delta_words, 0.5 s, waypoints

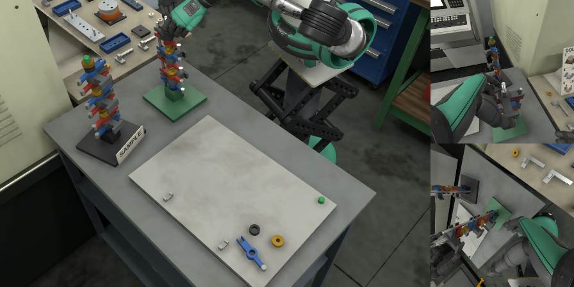R -141 833 1262, 51 17 -84, -42 90 -8, 96, tips 15 -12 123, 21 106 124, 4 106 125, -13 107 122, -28 104 102. L -137 780 1093, -39 86 34, 65 -1 76, 55, tips 15 1 124, 15 -94 125, 6 -43 74, -10 -40 66, -22 -39 59. Base. Camera 1079, -1 77 63, 100 1 0

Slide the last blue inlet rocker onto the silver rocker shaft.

R right 1t500500500r500500500l500500500 L right 61 up 16 near 77 tipaway 0 open 1t500500500i500500500m500500500r500500500l500500500 B500500500
